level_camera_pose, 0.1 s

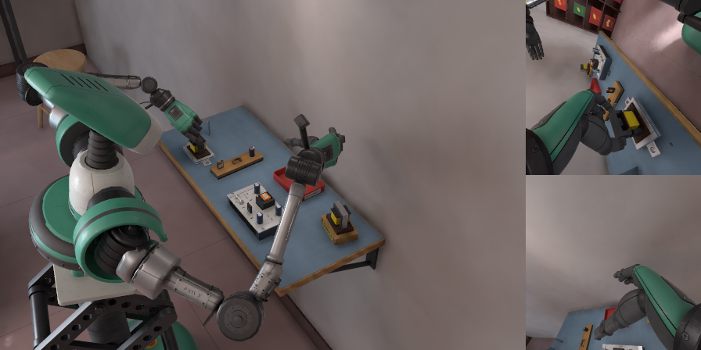R 106 868 1174, -33 39 86, 94 3 35, 96, tips 15 -12 123, 21 106 124, 4 106 125, -13 107 122, -28 104 102. L -231 1134 1538, 45 84 30, -54 -1 84, 33, tips 15 -13 124, 15 -77 125, 6 -45 63, -10 -43 56, -22 -42 51. Base. Camera 1205, -1 64 77, 100 1 0
R526717543467539586594503535096t500500500i500500500m500500500r500500500l500500500 L442784634545584530446499584033t500500500i500500500m500500500r500500500l500500500 B500500500

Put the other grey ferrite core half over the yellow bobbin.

L442785634545584530446499584018t501479496i502521495m500500501r500501500
